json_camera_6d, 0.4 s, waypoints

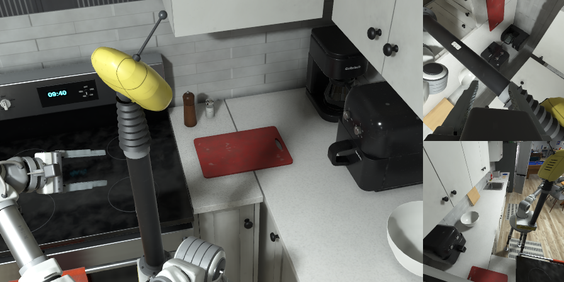R -242 58 1125, 72 -4 70, -5 -100 -1, 54. Camera 2207, -4 -78 -63
{"arm": {"position": [-0.242, 0.058, 1.125], "rotation": [-0.696, 0.027, 0.718, -0.049, -0.999, -0.010], "gripper": 0.054}}

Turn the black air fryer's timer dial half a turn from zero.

{"arm": {"position": [-0.179, 0.083, 1.071], "rotation": [-0.718, -0.090, 0.690, 0.039, -0.995, -0.089], "gripper": 0.054}}
